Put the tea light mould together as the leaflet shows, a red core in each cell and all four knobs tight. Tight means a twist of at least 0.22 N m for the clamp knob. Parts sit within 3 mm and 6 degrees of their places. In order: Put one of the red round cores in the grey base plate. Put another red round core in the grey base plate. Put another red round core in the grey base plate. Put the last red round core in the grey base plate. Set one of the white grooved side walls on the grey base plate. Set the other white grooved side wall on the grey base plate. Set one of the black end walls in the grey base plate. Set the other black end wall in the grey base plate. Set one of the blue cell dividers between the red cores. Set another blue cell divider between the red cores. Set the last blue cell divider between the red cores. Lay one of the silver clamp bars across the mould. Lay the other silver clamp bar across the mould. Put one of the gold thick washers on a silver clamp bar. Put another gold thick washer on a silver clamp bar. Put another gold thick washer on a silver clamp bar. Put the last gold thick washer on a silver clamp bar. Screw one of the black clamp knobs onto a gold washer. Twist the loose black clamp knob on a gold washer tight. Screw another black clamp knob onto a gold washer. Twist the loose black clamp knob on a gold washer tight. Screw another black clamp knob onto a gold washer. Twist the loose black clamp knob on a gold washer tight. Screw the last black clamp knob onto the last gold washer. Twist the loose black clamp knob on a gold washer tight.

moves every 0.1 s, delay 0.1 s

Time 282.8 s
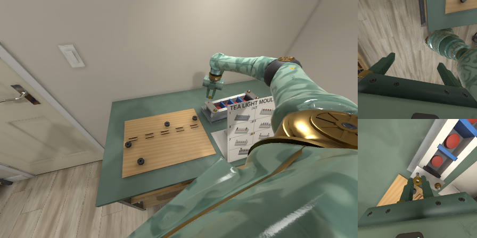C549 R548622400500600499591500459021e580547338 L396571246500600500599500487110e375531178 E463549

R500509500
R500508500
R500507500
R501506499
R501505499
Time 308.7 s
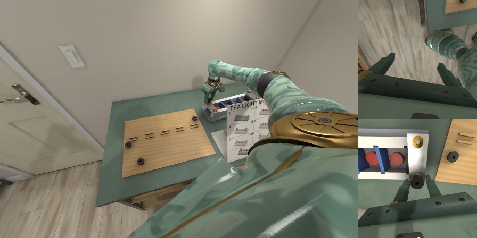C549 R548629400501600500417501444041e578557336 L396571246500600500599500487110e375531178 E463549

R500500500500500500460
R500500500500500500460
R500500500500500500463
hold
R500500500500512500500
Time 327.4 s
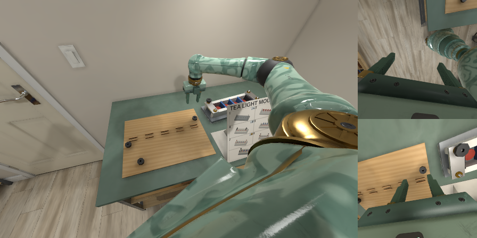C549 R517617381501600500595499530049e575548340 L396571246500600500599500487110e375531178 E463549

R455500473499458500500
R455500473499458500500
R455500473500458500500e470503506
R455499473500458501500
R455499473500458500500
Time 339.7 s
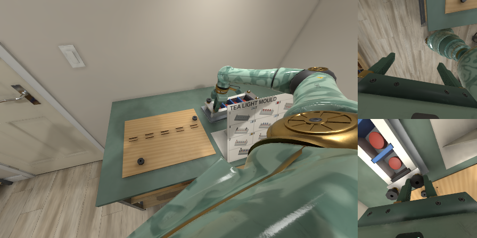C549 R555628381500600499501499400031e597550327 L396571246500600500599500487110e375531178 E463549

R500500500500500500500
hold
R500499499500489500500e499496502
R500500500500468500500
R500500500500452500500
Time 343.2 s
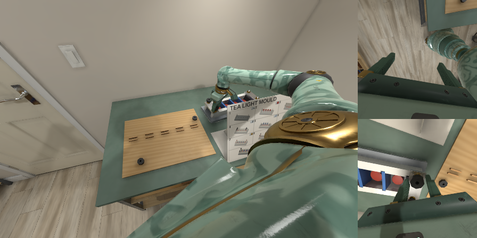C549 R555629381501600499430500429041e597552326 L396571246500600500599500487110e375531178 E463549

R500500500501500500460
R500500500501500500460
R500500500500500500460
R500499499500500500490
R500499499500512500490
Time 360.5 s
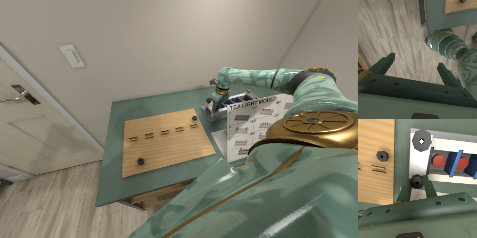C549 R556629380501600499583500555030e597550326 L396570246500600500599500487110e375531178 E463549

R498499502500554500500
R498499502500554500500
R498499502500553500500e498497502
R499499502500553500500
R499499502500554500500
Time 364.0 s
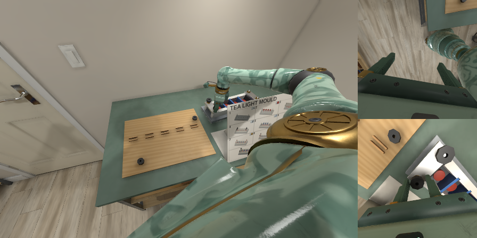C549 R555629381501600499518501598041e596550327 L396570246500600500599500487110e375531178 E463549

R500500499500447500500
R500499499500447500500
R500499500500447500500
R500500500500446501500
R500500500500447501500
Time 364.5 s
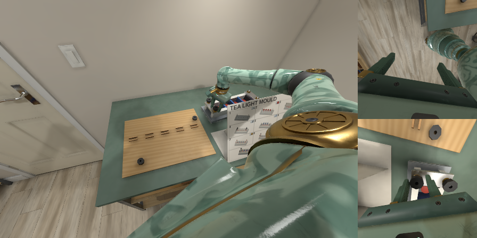C549 R555629381501600499428501569041e596551327 L396571246500600500599500487110e375531178 E463549

R500500500501447500500
R500500500501450500500
R500500499500468500500
hold
R500500500
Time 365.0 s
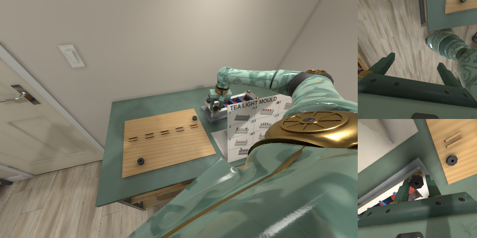C549 R555629381501600499400501499041e597551326 L396571246500600500599500487110e375531178 E463549

hold
R500500500500500500460
R500499500500500500460
R500499500500500500466
hold
R499499500500504501500
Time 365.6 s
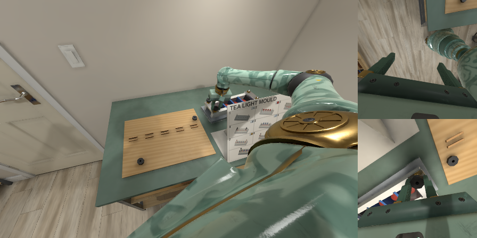C549 R555629381501600499400501499030e596552326 L396570246500600500599500487110e375531178 E463549

R499499500500522501500
R499499500500542500500
R499499500500552500500
R498499500501554500500
R498499500501554500500
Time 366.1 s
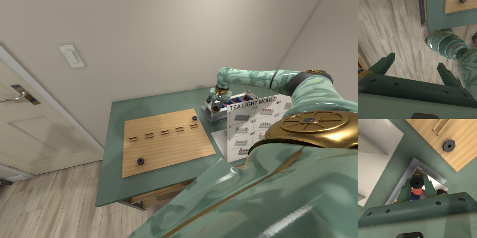C549 R555629381501600499412501548030e596551326 L396570246500600500599500487110e375531178 E463549

R498499500500555500500e500496500
R498499500500555500500
R498499500500555500500
R498499500500554500500
R498499501500554500500
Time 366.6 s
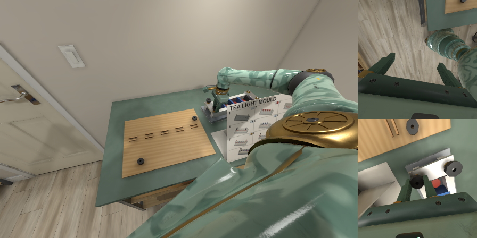C549 R556630381501600499492501600030e596551327 L396571246500600500599500487110e375531178 E463549

R498499501500554500500
R498499501500555500500
R498499501500555500500
R498499502500555500500
R498499502500554500500
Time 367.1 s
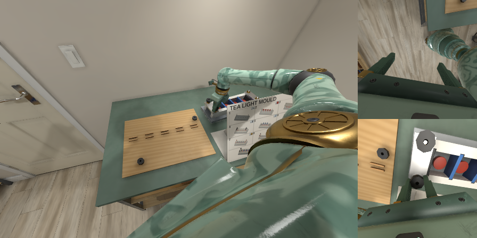C549 R556630381501600499579500561030e596550327 L396571246500600500599500487110e375531178 E463549

R498499502500554500500
R498499502500555500500
R499499502500551500500
R499499502500533500500
hold
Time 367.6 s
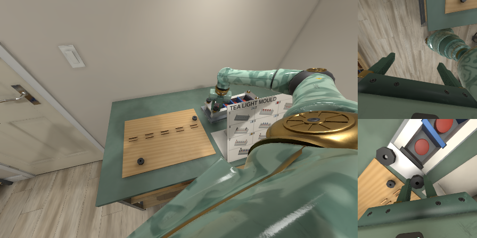C549 R555630381501600499595499470030e596550327 L396571246500600500599500487110e375531179 E463549

hold
R499499502500502500500
hold
hold
R499499502500501500514
hold
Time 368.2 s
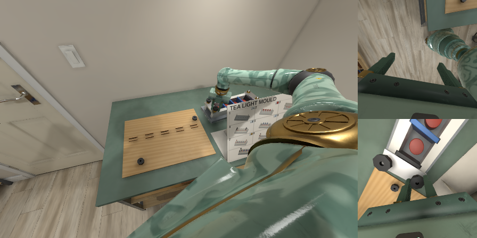C549 R555630381501600499592499460030e596550327 L396571246500600500599500487110e375531179 E463549

hold
hold
R500496499
R498483500500494500500
R494469501500486500500
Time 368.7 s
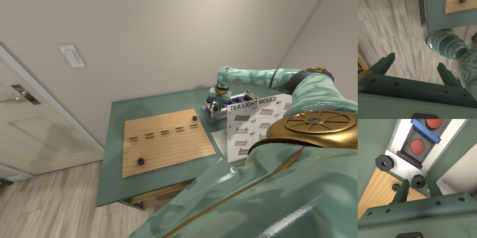C549 R555628381501600499592499460044e596550327 L396571246500600500599500487110e375531178 E463549

R479468503500474500500
R463476505500464500505e482501514
R452488507500459500500e471508520
R448495509500458500500
R447500508500458500500
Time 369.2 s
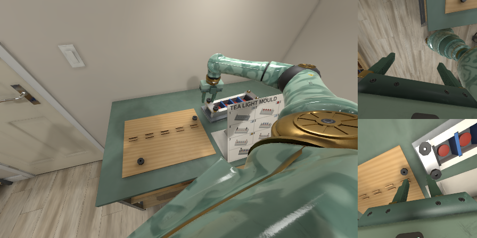C549 R539616384501600499599499517044e590550331 L396570246500600500599500487110e375531178 E463549

R447499508501458500500
R447500507501458500500
R446500505500458500500
R446499500500459500500
R448499494501459501500
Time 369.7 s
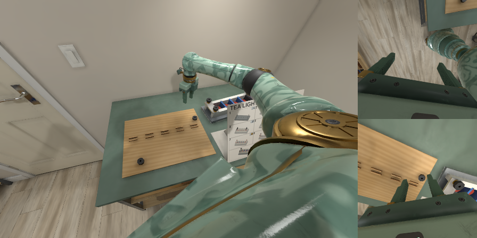C549 R510616387501600499558500581049e567557340 L396570246500600500599500487110e375531178 E463549

R450500487501458501500
R451500480501458500500
R455500472501458500500
R460500466500458500500
R467500460500458500500
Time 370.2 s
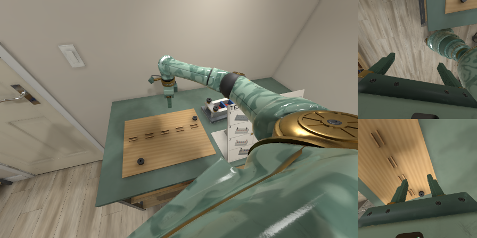C549 R484616377501600500484500599049e548561342 L396570246500600500599500487110e375531178 E463549

R471499455500459501500
R476500452500459501500
R479500450500458500500
R481500450500458499500
R481500450499459500500
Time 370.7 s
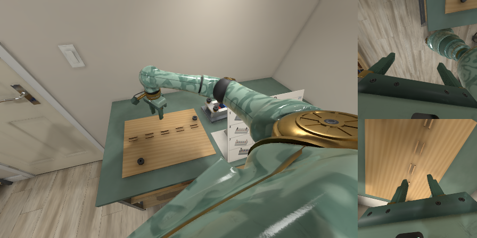C549 R470616352500600501420500559049e542565340 L396570246500600500599500487110e375531178 E463549

R481500450499459500500
R481500450500458500500
R481500449500458500500
R481501449500458500500
R481503450500459500500e473513487
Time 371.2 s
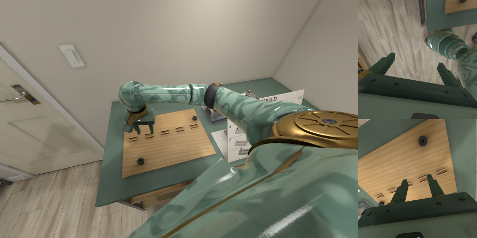C549 R460616326500600500401500486049e532569337 L396570246500600500599500487110e375531178 E463549

R482507453500459500500e473517483
R487522463499463500500
R492538476499469500500
R496547489500482500500
R499545497
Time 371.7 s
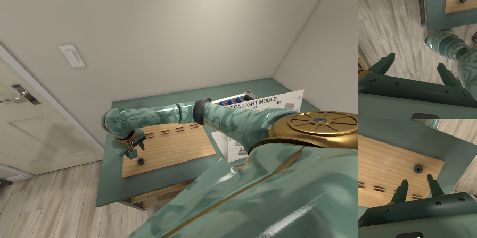C549 R453628306501600500431500428049e522580328 L396571246500600500599500487110e375531178 E463549

R501537501
R501526501500500501500
R501514501
hold
hold
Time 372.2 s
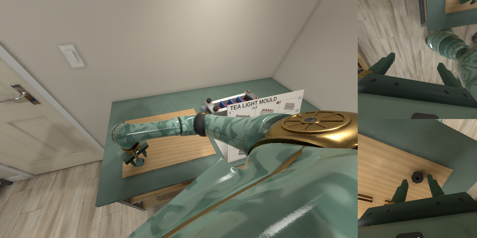C549 R453643306500600500433500426049e524590321 L396571246500600500599500487110e375531178 E463549

hold
R499503501500501500500
R498508501
R499513500500501500500
R500516500e502509491
R501511500
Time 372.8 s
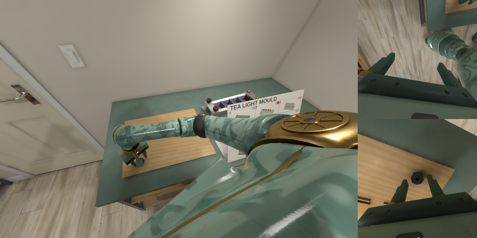C549 R452646306500600500432500427049e524591320 L396571246500600500599500487110e375531178 E463549

hold
hold
R500500499500500500460
R500500499500500500460
R500500500500500500465
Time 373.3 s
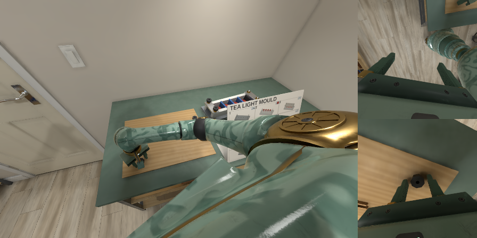C549 R453649306500600500432500427035e524593318 L396571246500600500599500487110e375531178 E463549

hold
hold
hold
Re499494506
R500499499e496482516
Re494473522
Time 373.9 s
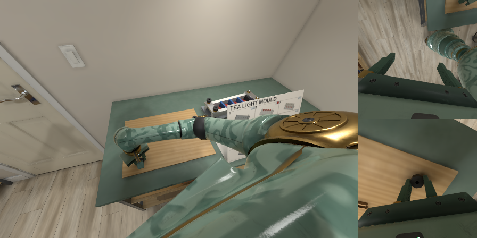C549 R452649306500600500432500427030e524592319 L396571246500600500599500487110e375531178 E463549

Re492469522
Re490467520
Re488466517
Re487466514
Re485466511
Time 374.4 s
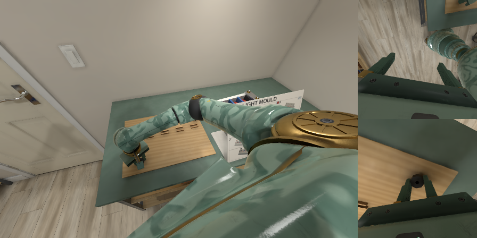C549 R452649306500600500432500427030e519576329 L396571246500600500599500487110e375531178 E463549

Re484466508
R500499500500500500500e485470504
Re491482501
hold
hold
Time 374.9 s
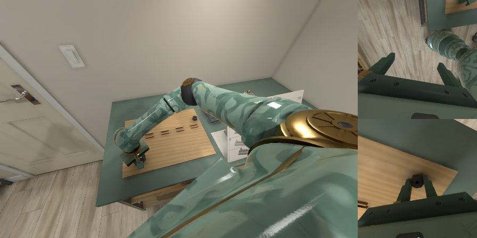C549 R452649306500600500432500427030e512561333 L396571246500600500599500487110e375531178 E463549

hold
R500489500
R500480500
R501484499
R501494499
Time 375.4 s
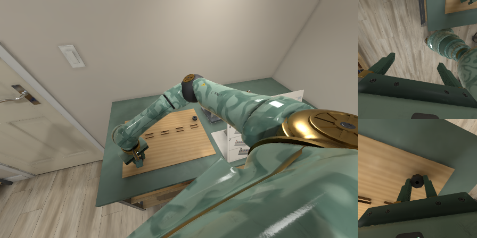C549 R452644307500600500432500427030e512559334 L396571246500600500599500487110e375531178 E463549

hold
hold
hold
B498497501
B495492503
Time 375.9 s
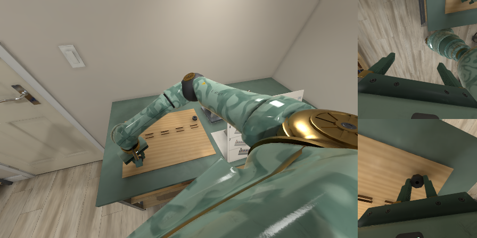C549 R453644307500600500432500427030e512558334 L396571246500600500599500487110e375531178 E463549

B492486505
B489479507
B486474510
B484469512
B481464513
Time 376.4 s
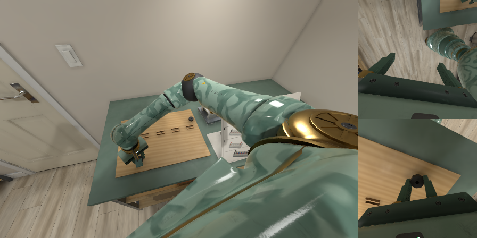C549 R453644306500600500432500427030e511558334 L396571246500600500599500487110e373531179 E463549

B479460514
B477457515
B476454517
B475453518
B475452518
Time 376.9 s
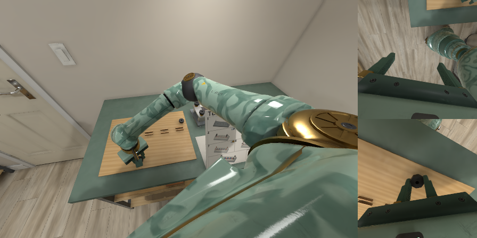C549 R452644307500600500432500427030e510558334 L396571246500600500599500487110e372531179 E463549

B475451517
B475452517
B475454517
B477456516
B479459514
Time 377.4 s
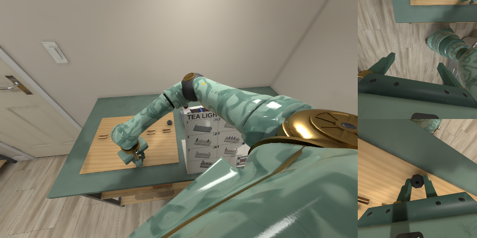C549 R452644306500600500432500427030e510558334 L396571246500600500599500487110e372531179 E463549

B480463513
B482468512
B485473510
B489478508
B492484506
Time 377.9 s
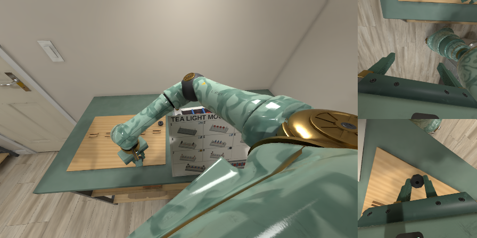C549 R452643307500600500432500427030e511558334 L396571246500600500599500487110e373531179 E463549

B495490504
hold
hold
hold
hold
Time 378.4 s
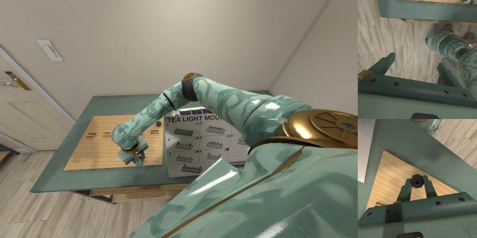C549 R453644307500600500432500427030e512558334 L396571246500600500599500487110e375531178 E463549

hold
hold
hold
R500497500
R500481500
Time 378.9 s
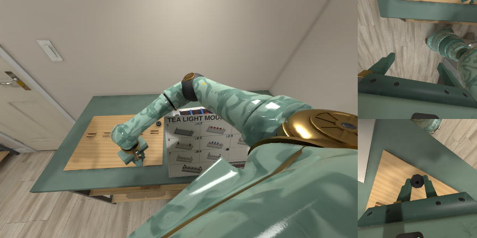C549 R453643306500600500432500427030e512558334 L396571246500600500599500487110e375531178 E463549

R501463500
R501448500
R501442505500501499500
R501452523500503499500
R504468543499504499500
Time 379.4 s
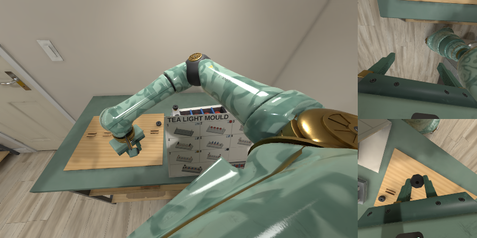C549 R452621309500600501431500428030e514545338 L396571246500600500599500487110e375531178 E463549

R511485556499504500500
R519496559500505500500
R530501556501505500500
R538502550501505500500e542500509
R546502545500505500500e546499507
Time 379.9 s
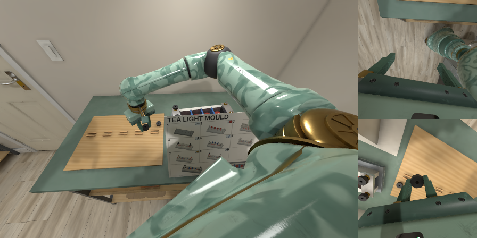C549 R462616337500600500425500434030e529541343 L396571246500600500599500487110e375531178 E463549

R550501541500505500500e549499504
R553501537501505500500e550500501
R554502533501505500500e548501498
R556502531500504500500e546501495
R556501531500504499500
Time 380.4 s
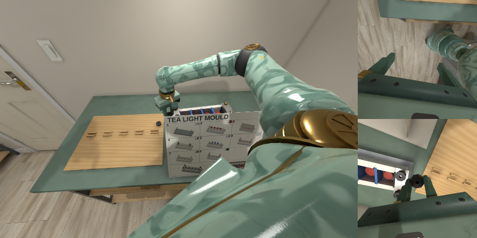C549 R489617358499600500419500441030e555541345 L396571246500600500599500487110e375531178 E463549

R557501530500505499500
R557502529500505500500
R557502529500505500500
R558502528500505500500
R558502528500505500500
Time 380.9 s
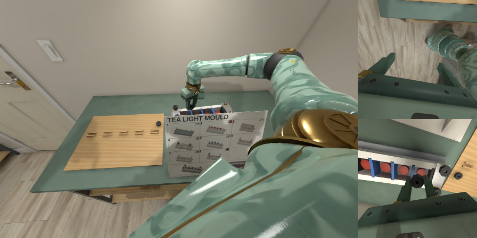C549 R519618374500600500415500448030e578542339 L396571246500600500599500487110e375531178 E463549

R558501527501505500500
R559502526501505499500
R559501525501505499500
R558502524500505500500
R556501523500504500500e508498495
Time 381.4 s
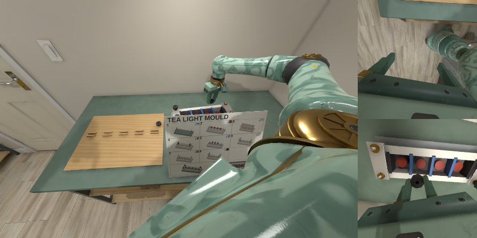C549 R551619388500600500410500456030e590543332 L396571246500600500599500487110e375531178 E463549

R549501520501504500500
R540500516501503499500
R529501511500502499500
R519500508500502499500
R510500504
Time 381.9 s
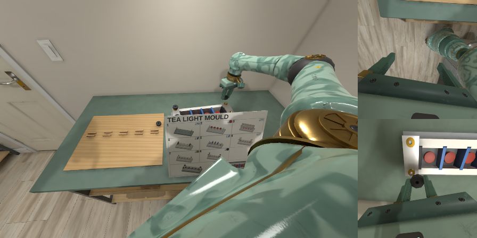C549 R572620397500600499408500461030e593543331 L396571246500600500599500487110e375531178 E463549

R503500501501500500500
hold
hold
R504504499
R507508498499500499500
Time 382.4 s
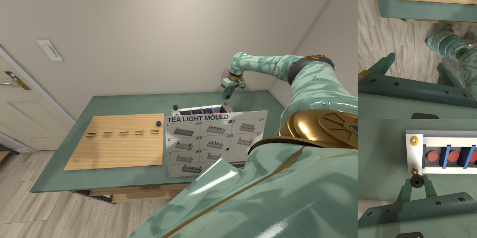C549 R574620398500600500408500461030e593543331 L396571246500600500599500487110e375531178 E463549

R505510498
R501509499
R500507500
R500505500
R500505499
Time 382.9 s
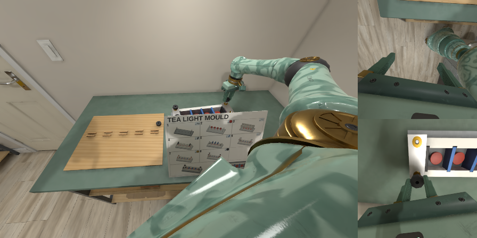C549 R576625397501600499408501462030e592545331 L396571246500600500599500487110e375531178 E463549

R501505499
R501507499
R501509500
hold
hold
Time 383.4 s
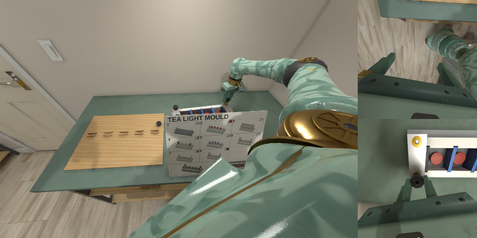C549 R576626397501600500408501461030e591545332 L396571246500600500599500487110e375531179 E463549

hold
hold
hold
R500500500500504500500
R500500500500522500500
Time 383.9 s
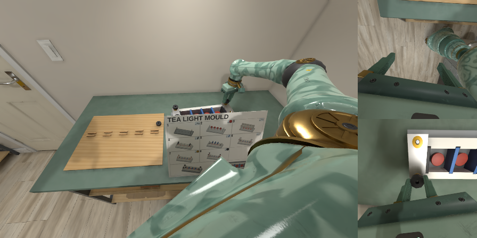C549 R576627397501600499408501462030e591546332 L396571246500600500599500487110e375531178 E463549

R500500500500541500500
R499500500500551500500
R499500500500553500500e499496500
R499500500500553500500
R499500500500553500500
